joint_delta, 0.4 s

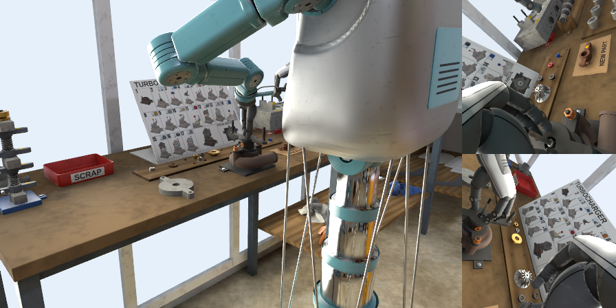R joints 19 46 -20 123 57 -76 -5, 404 -216 202, 0 0 -100, 71 70 0, 11, tips 15 29 124, 15 65 125, 6 44 75. L joints 62 26 -95 110 26 -60 57, 386 -6 117, 2 0 -100, -76 66 -1, 21, tips 15 -28 124, 25 -63 126, 7 -64 125. Torso joints 455. Base. Camera -413 838 406, 69 -66 -30, -69 -72 0

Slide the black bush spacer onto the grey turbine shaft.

R501500500501501499500501t500501500i500499500m500500499 L520502496515514491508502t500501499i500500500m500500500 B500500500
